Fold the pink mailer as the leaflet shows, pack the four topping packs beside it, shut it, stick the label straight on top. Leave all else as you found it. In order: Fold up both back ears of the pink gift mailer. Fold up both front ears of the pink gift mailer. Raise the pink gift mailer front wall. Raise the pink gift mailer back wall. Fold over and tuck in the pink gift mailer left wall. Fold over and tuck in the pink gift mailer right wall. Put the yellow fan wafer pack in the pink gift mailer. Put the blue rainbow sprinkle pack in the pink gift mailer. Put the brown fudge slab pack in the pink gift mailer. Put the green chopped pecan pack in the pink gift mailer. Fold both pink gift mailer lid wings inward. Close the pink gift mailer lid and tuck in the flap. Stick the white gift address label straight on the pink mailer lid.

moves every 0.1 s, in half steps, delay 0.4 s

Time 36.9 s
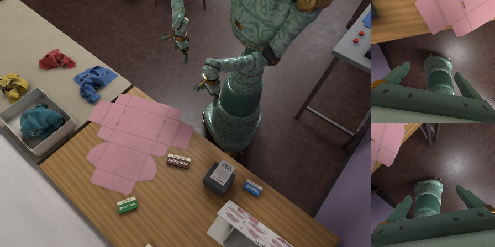C560 R492783522500600500456500590110e489683579 L528784452500600501455499589110e597732473

hold
Le505502478
L500498500e514500445
Le517496419
L500498498e514490409
L500500500e510484404
Le504474404
Le498466406
Le492460409
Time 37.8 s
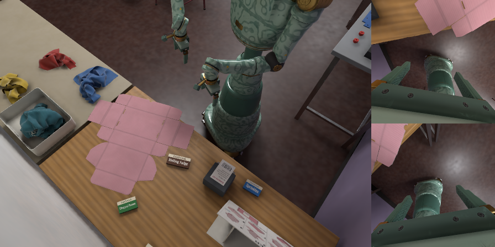C560 R492783522500600500456500590110e489683579 L528783452500600500455500590110e599732464

L500500500e485454415
L500498500502500502500e479448420
Le475444428
L500498502e470442436
Le465442446
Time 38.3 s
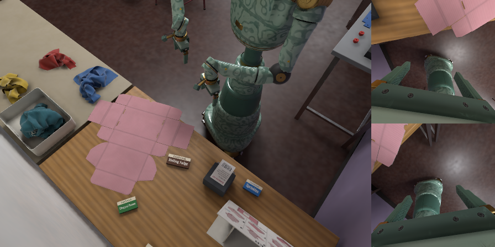C560 R492784522500600500456500590110e489683579 L528784452500600500455500589110e599725440

Le463440454
Le459438459
Le456436465
Le456436473
L502498502e453436481
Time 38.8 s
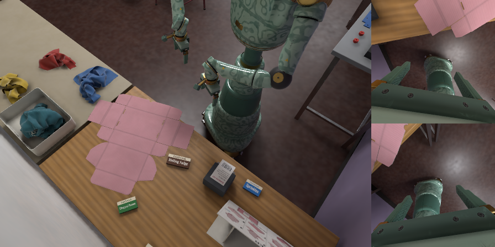C560 R492784522500600500456500590110e489683579 L528784452500600500455500589110e592712423

L502498502502500498500e451436489
Le464454494
L500498498
R502498500
hold
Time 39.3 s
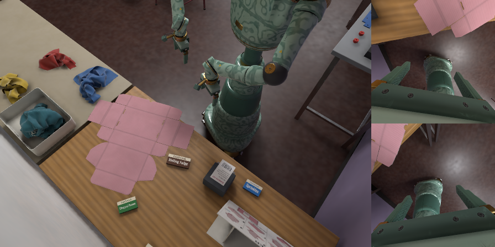C560 R492784522500600500456500590110e489683579 L528784452500600500455499589110e581695415

hold
hold
R500500500500502500500
R504500496498506498500
R509498491494510494500
R513496485493516490500e500500500
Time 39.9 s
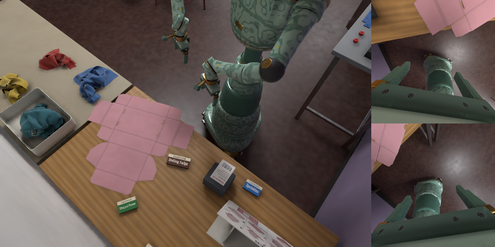C560 R492783522500600500456500590110e489683579 L528784452500600501455499589110e577690414

R516496477491522485500e500498496
R520494469489528483500e500500498
R520490463485534479500e500500500
R521486457483540477500e500502502
R517480447482546473500e502502502
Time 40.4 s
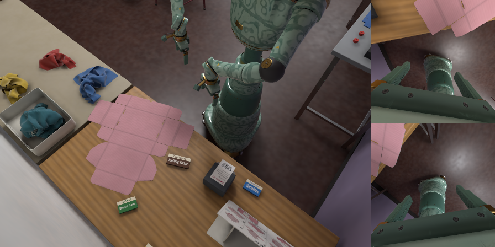C560 R494783520506600496464505593110e489684579 L528784452500600501455499589110e577690414

R518474441480552469500e502506502
R508466432478558467500e502504504
R501462426476564464500e502506504
R489454421476572460500e502504502
R475446418475576456500e502504504
